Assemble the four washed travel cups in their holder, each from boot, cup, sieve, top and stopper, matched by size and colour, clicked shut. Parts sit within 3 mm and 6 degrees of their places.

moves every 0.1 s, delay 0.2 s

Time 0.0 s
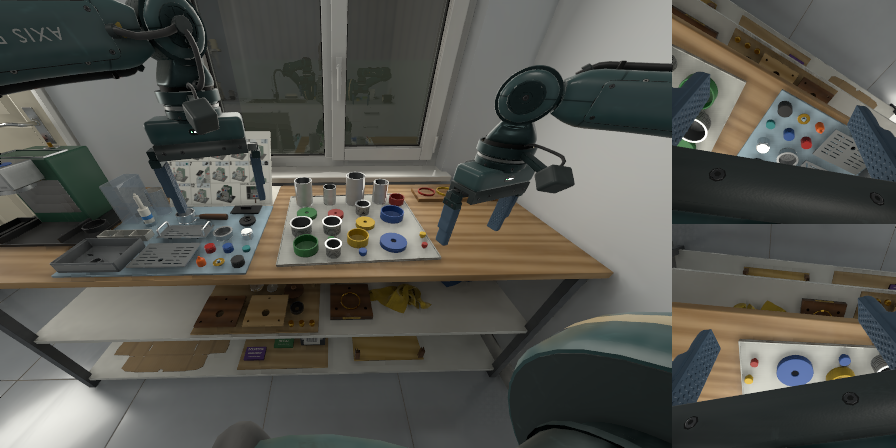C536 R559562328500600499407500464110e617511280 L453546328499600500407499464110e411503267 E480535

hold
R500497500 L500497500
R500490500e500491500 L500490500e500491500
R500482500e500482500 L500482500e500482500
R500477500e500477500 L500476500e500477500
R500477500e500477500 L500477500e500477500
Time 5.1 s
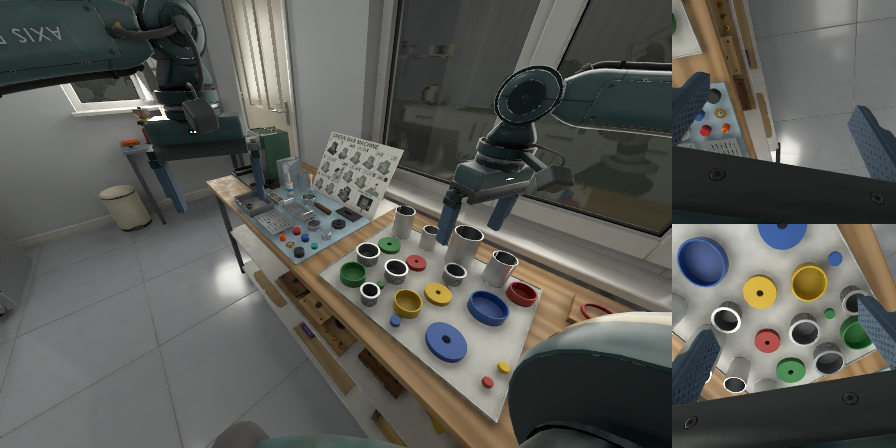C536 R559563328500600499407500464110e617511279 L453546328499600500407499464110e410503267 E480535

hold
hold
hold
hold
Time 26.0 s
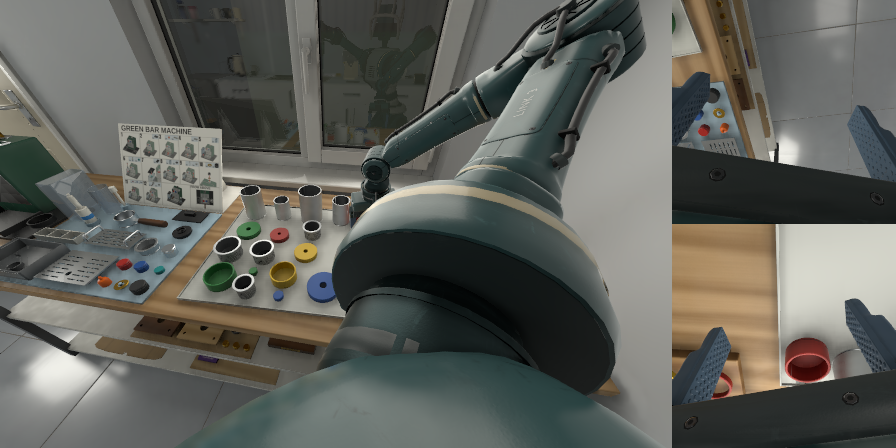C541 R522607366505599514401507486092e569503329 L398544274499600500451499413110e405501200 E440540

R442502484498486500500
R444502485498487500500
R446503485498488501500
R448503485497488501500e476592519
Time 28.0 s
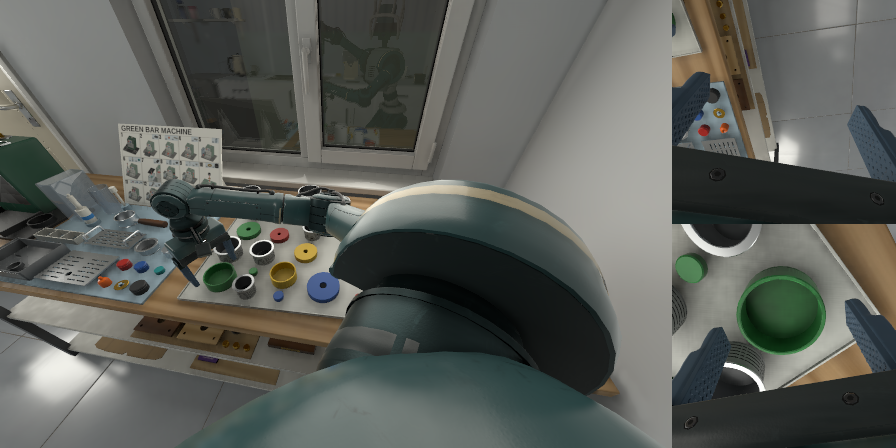C541 R423615336501600500442500418092e496573342 L398544274499600500451499413110e405501200 E440540

R499509503
R498517505
R499522504
R500521503
R500514501
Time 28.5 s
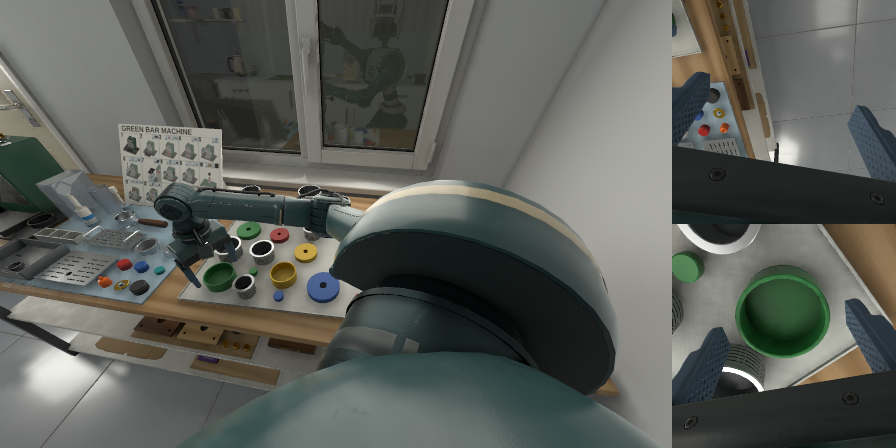C541 R422619338500600500442500418092e496574342 L398544274499600500451499413110e405501200 E440540

hold
R500500500
R500500500500500500474
hold
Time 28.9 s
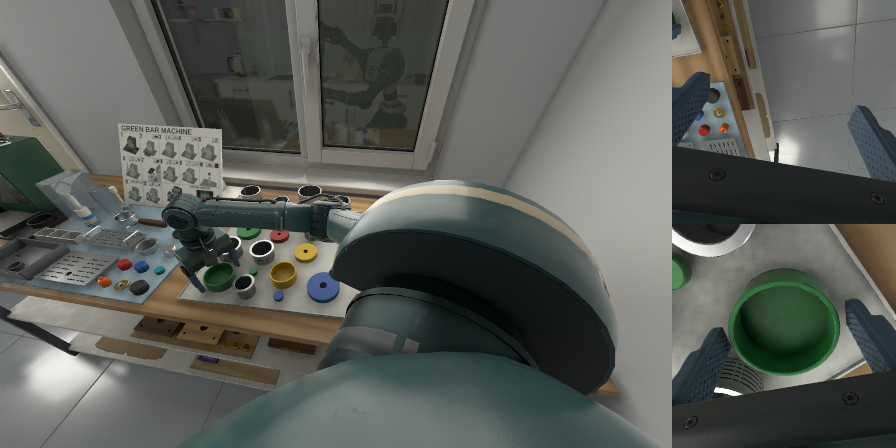C541 R422624338500600500442500418092e497576341 L398544274499600500451499413110e405501200 E440540

R500500500
hold
hold
hold
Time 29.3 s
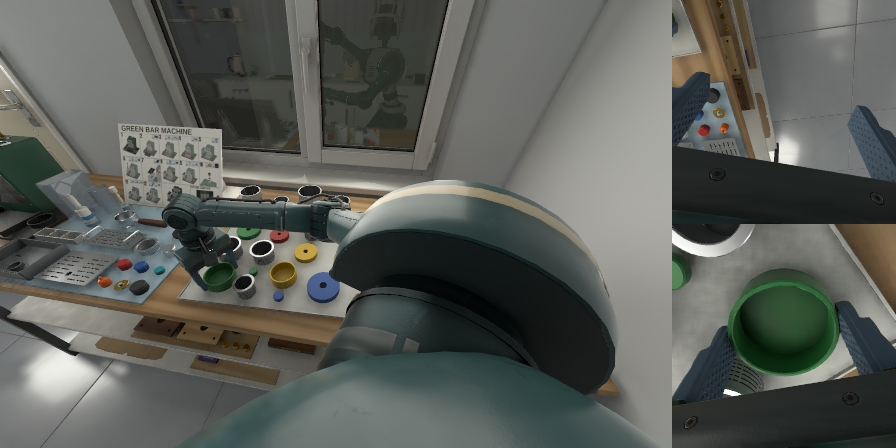C541 R422625338500600500442500418077e497576341 L398544274499600500451499413110e405501200 E440540

R500498500
R501490501
R504480502
R514467504
R525459508500501500500
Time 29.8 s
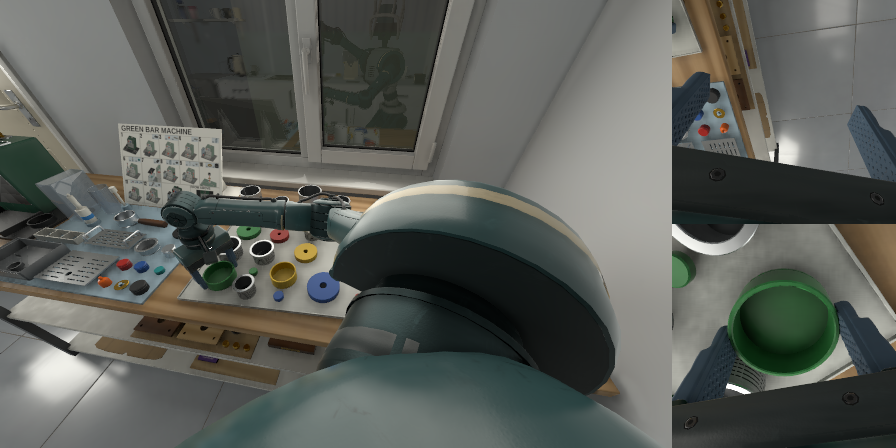C541 R423621338500600500442500418077e497575342 L398544274499600500451499413110e405501200 E440540

R537461513e534480520
R546469515500502500500e544475522
R552477517499502500500e552477518
R555482517499502500500
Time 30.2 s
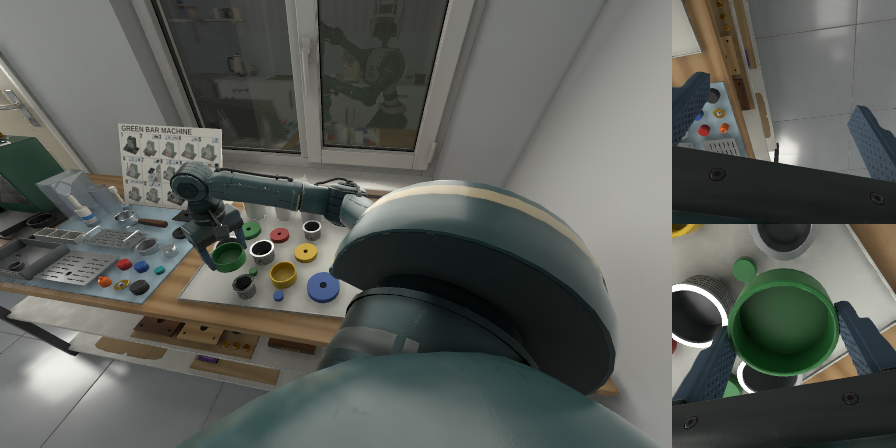C541 R437605343500600501441500419077e510567350 L398544274499600500451499413110e405501200 E440540

R556487517499502499500
R557490516500502499500
R557493516500503499500
R559494515
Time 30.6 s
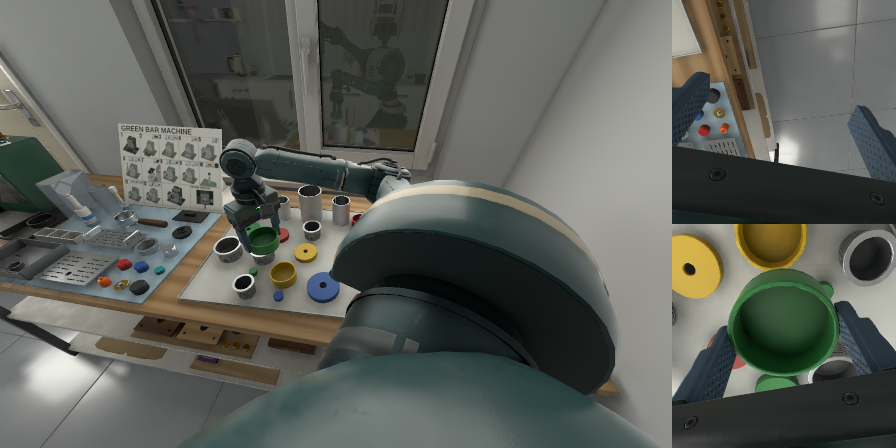C541 R459599350499600500439500421077e533559353 L398544274499600500451499413110e405501200 E440540

R559495514500502500500
R558495513500502500500
R558496512500502500500
R558497511499502499500e543445469
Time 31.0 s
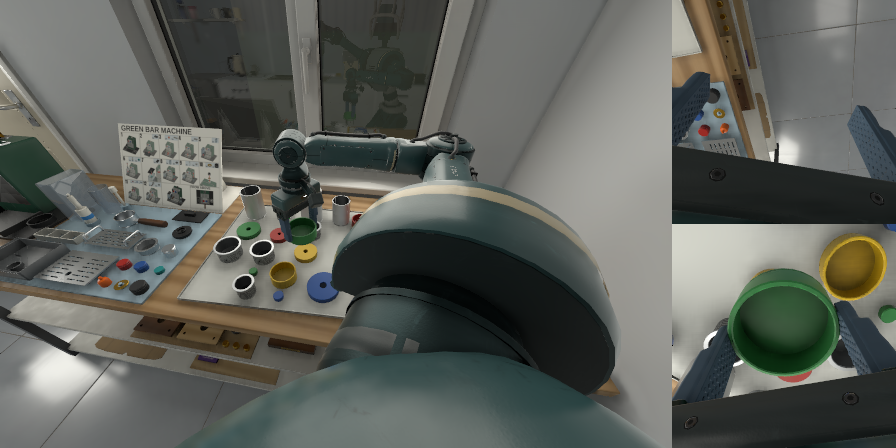C541 R483597356499600501436500423077e558541348 L398544274499600500451499413110e405501200 E440540

R559497511500503500500e538451464
R558498511500503500500
R559499511
R560500510500502499500
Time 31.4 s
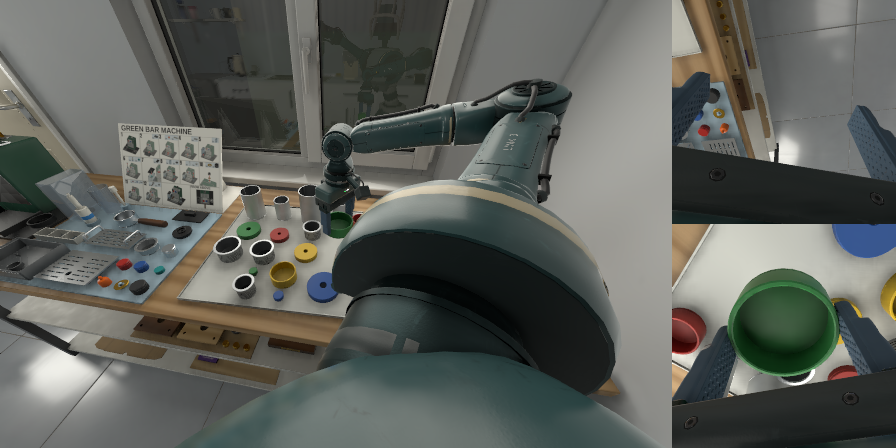C541 R507596361499600500433500425077e574520334 L398544274499600500451499413110e405501200 E440540

R560500510500502499500
R559500509500502499500
R559500509500502500500
R559501509500503500500
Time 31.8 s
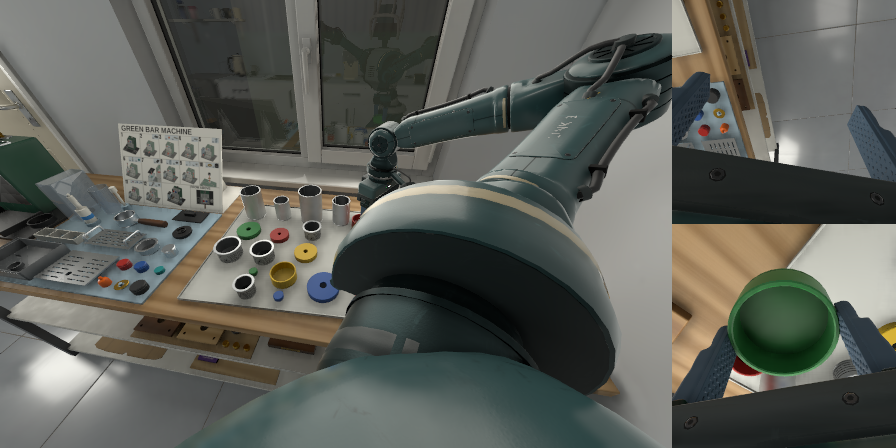C541 R531597366500600500431500427077e583510320 L398544274499600500451499413110e405501200 E440540

R559501510
R558502510500502499500
R558502511500502499500
R558503512500503499500
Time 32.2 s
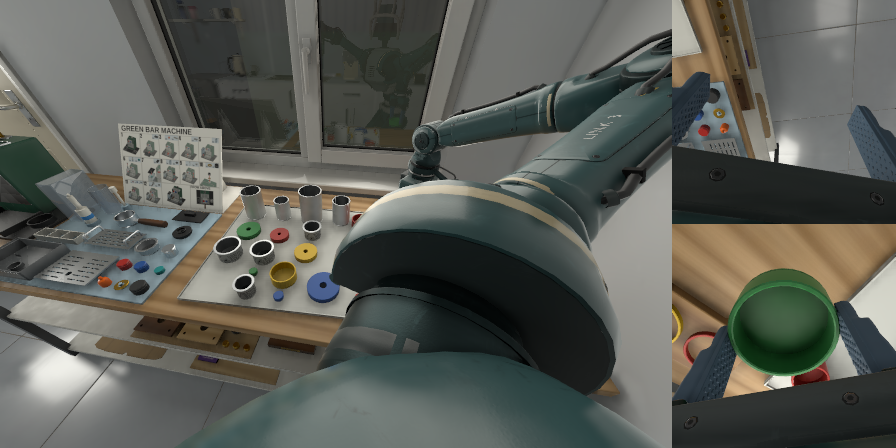C541 R553597369499600500429499429077e587509312 L398544274499600500451499413110e405501200 E440540

R558504513
R556505515500502499500
R555506518500502499500
R553508521500503500500
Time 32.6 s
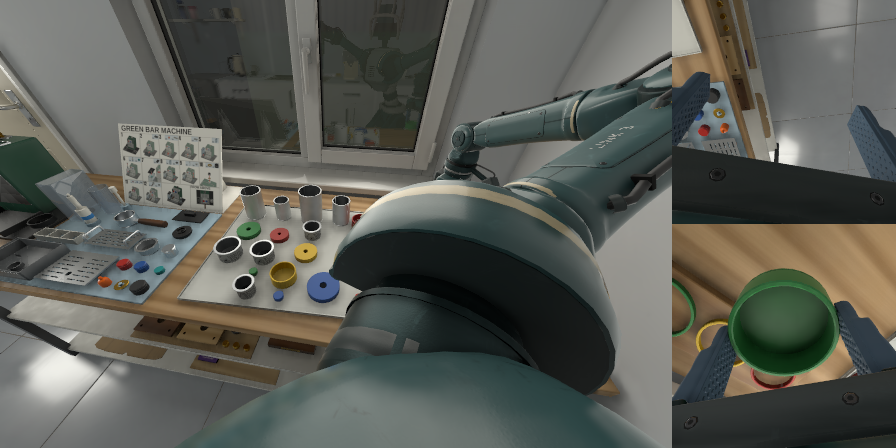C541 R580599376500600500427500432077e591513308 L398544274499600500451499413110e405501200 E440540

R547512527
R538517533500502499500
R527523538500502499500
R518527539
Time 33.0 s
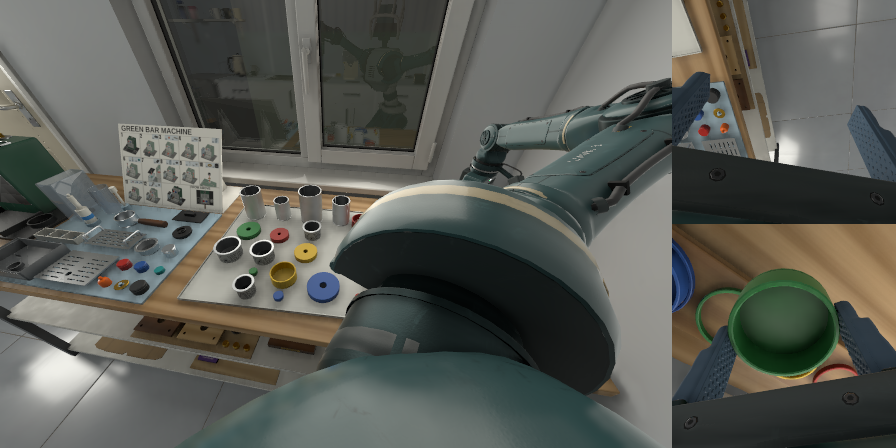C541 R599604387499600500425499434077e590523317 L398544274499600500451499413110e405501200 E440540

R510526531501501499500
R505523520
R502514509
R500505504
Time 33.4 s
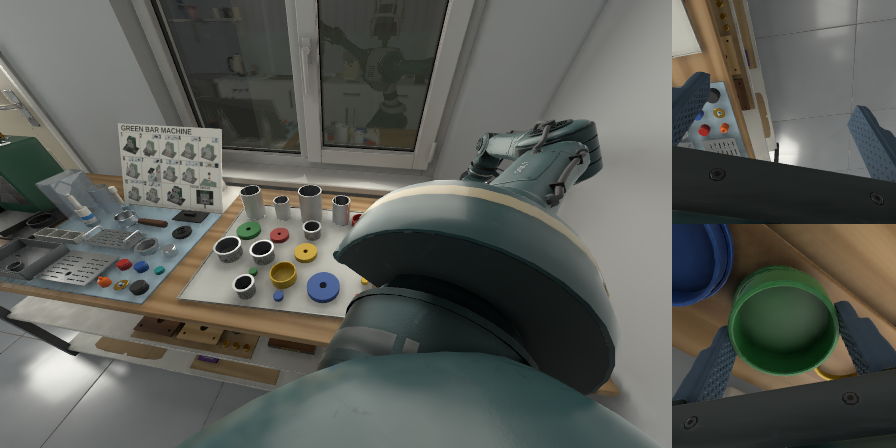C542 R605614399500600500423500436077e581537331 L398544274499600500451499413110e405501200 E440540

hold
hold
R499505502
R498509503
R498511503
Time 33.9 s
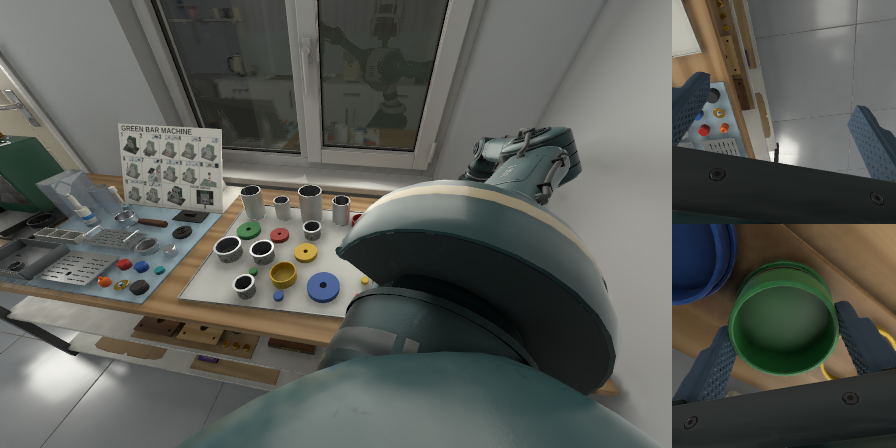C541 R605615400500600500423500436077e580538332 L398544274499600500451499413110e405501200 E440540

R499510501
R500510500
R500509500
R500506500
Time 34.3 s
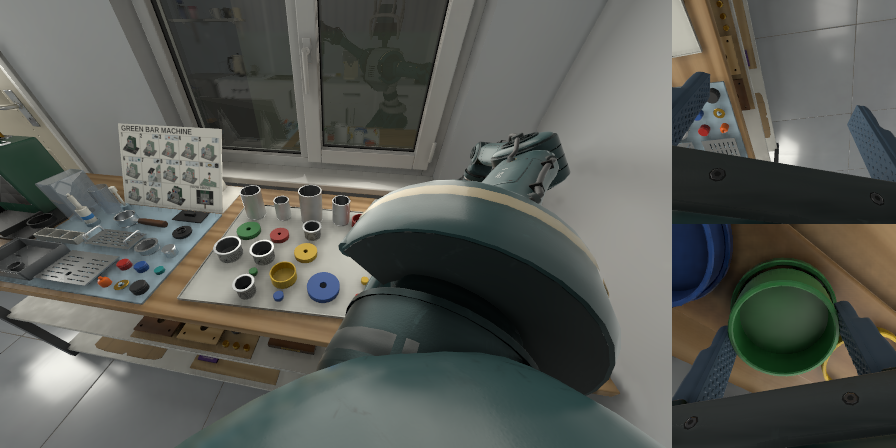C541 R604620401500600500423500436077e578541334 L398544274499600500451499413110e405501200 E440540

hold
hold
hold
R500501500
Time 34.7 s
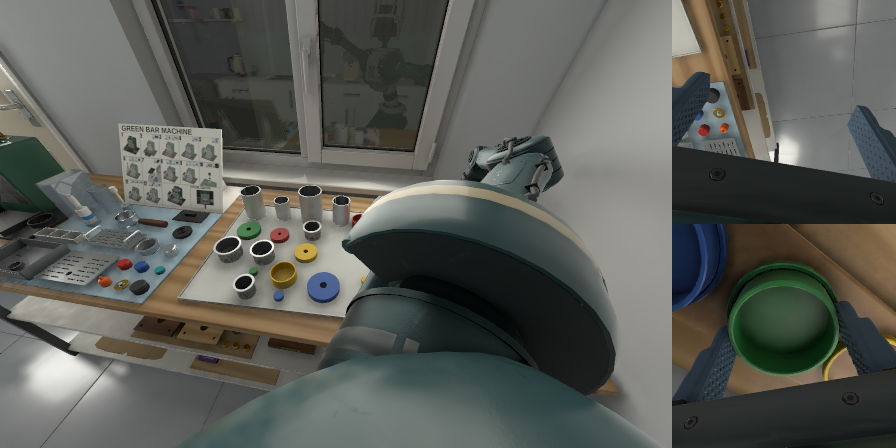C541 R604622401500600500423500436077e578542335 L398544274499600500451499413110e405501200 E440540

hold
hold
hold
R500500500
hold
hold
hold
R500500500500500500511
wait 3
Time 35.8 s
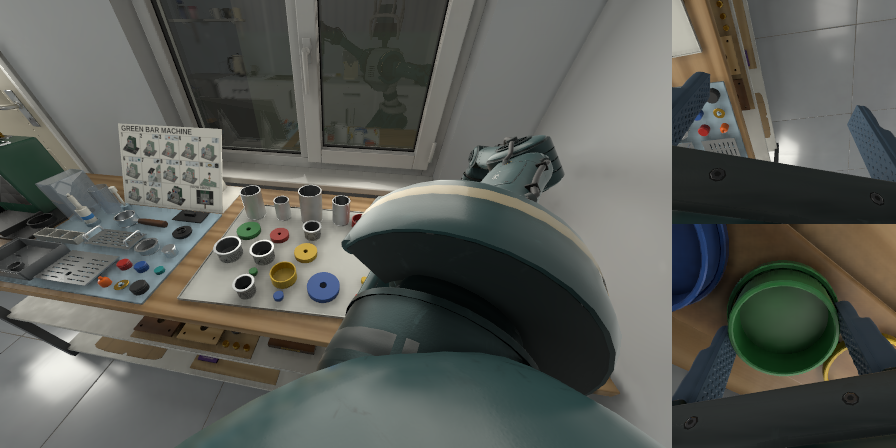C541 R604622401500600500423500436086e578542335 L398544274499600500451499413110e405501200 E440540

R500499500
R500492500
R499482499
R495468497
R488460494500500500496
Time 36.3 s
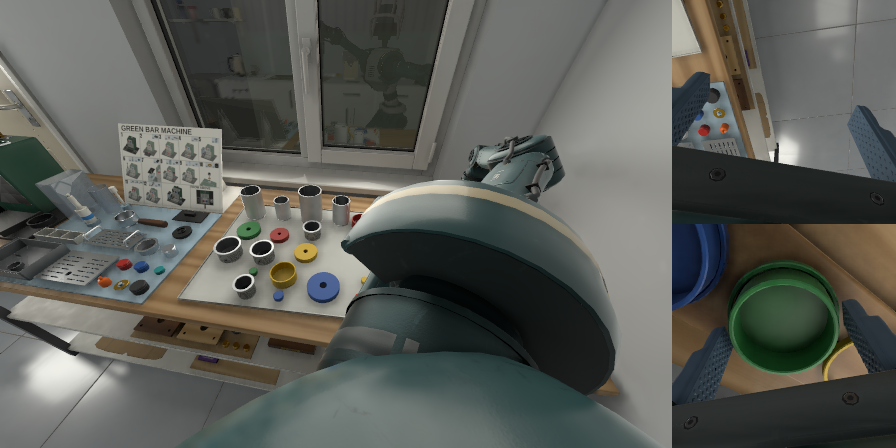C541 R604619401500600500423500436088e579540333 L398544274499600500451499413110e405501200 E440540

R480467491500499500500
R471481488500498500500
R460495484500497501500
R452500480
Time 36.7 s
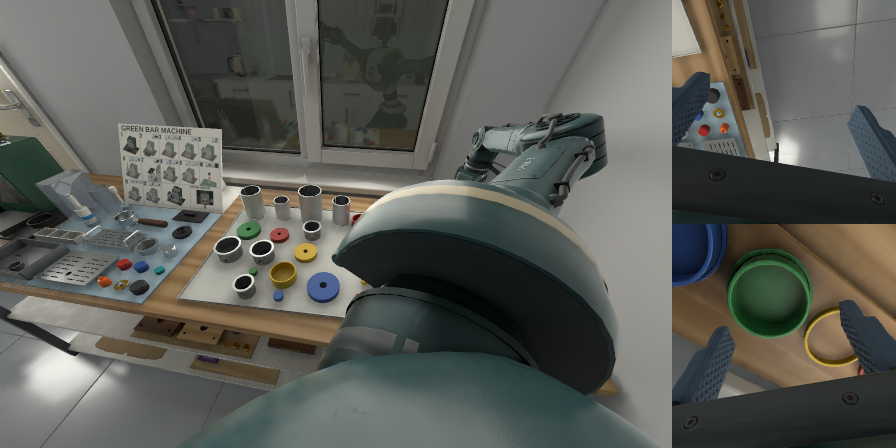C541 R598606398501600501424501435084e585529326 L398544274499600500451499413110e405501201 E440540

R448502478499497501500
R448502478499497500500
R448503479500497500500
R448503478500497501500
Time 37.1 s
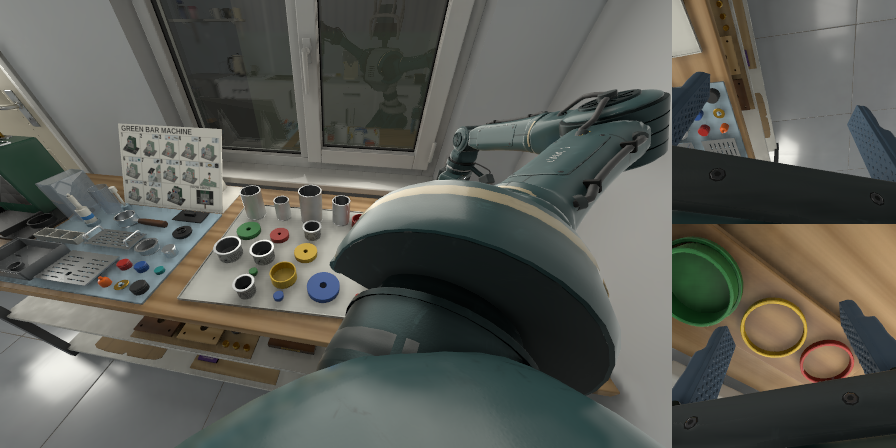C541 R579605390500600500427500432084e588522320 L398544274499600500451499413110e405501200 E440540

R449503478500497501500
R449502478
R448502478500497500500
R448502478499497500500
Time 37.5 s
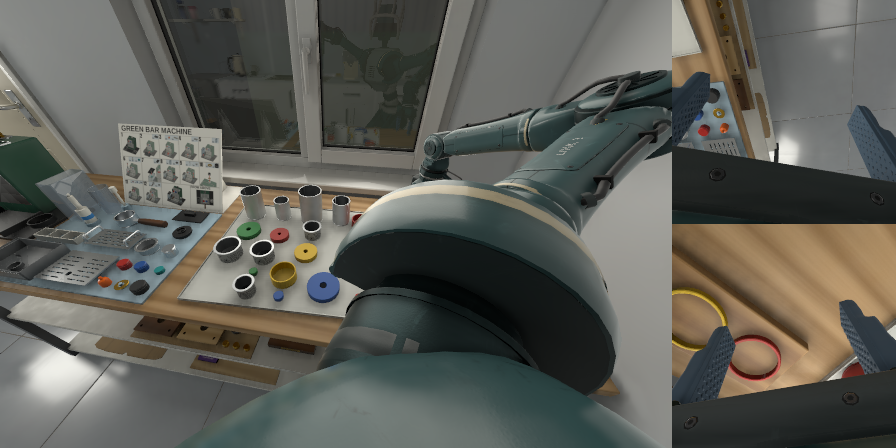C541 R557607380500600501429501429084e587518319 L398544274499600500451499413110e405501200 E440540

R448503479499497501500
R448503479500497501500
R448503478500497501500
R448502477500497500500
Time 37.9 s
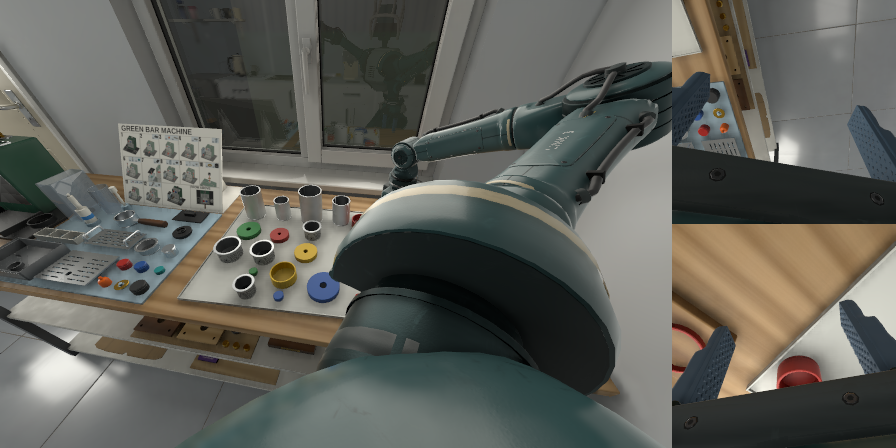C541 R536607371500600500432500427084e583518324 L398544274499600500451499413110e405501200 E440540

R448502478499497500500
R448502478
R448503478500498501500
R448503478500497501500
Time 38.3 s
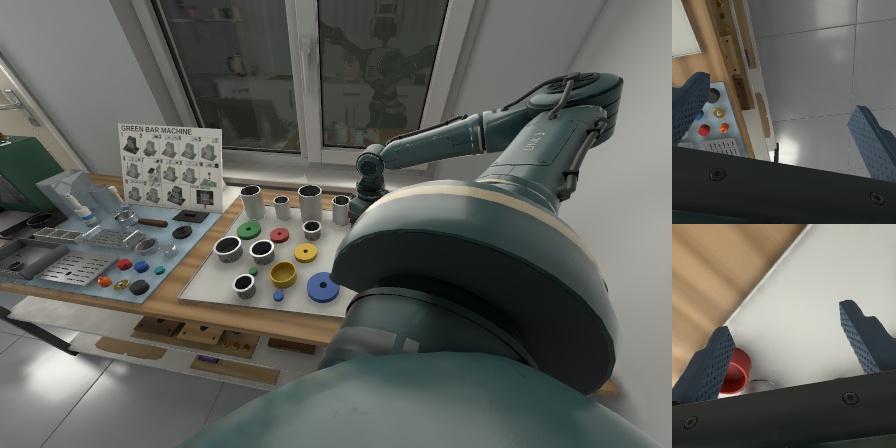C541 R515608361500600500435500424084e576524334 L398544274499600500451499413110e405501200 E440540

R447502478500497500500
R448502478500497500500
R448502478500497500500
R448503478500497501500
